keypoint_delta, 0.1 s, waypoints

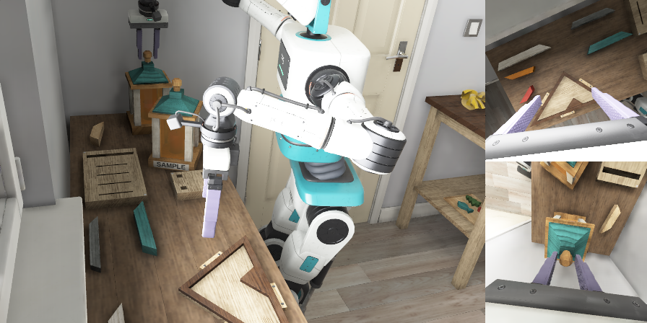R -307 530 1669, -8 97 24, -94 0 -34, 44. L -27 581 800, -6 100 0, -7 0 100, 128. Base. Camera 816, 4 49 87, 100 -8 0

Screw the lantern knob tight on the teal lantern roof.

R495497513509506474509506474 L499500500501499500500499500 B500500499
